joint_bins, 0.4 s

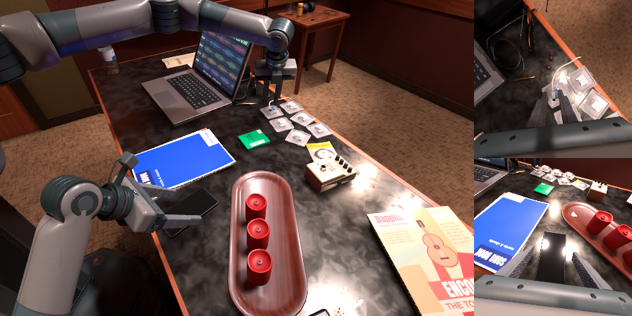R joints 42 6 -60 122 -149 91 24, 498 167 36, 36 56 -75, 84 -54 0, 100. L joints 94 59 -104 64 -97 86 111, 641 661 53, -7 23 -97, 96 27 0, 26. Torso joints 752. Camera 730 -153 560, -19 69 -70, 97 24 -2

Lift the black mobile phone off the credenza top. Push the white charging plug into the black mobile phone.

125 127 125 120 125 120 125 199 123 127 128 125 128 123 127 53 128
